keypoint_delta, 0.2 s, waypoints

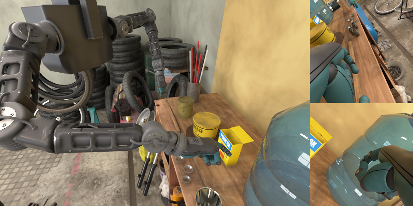R 165 422 329, 44 89 -14, 89 -42 15, 0, tips 33 78 95, 29 110 122, 6 40 64, -10 37 59. L 16 516 1003, -2 100 -3, -24 2 97, 29, tips 16 -16 107, 16 -77 107, 6 -44 74, -10 -40 66. Base. Camera 622, -2 50 87, 100 4 0

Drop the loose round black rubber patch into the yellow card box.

R500500500t500500500m500500501r500500500 L480541520506498513500502502t500500500i500500500m500500500r500500500 B500500500
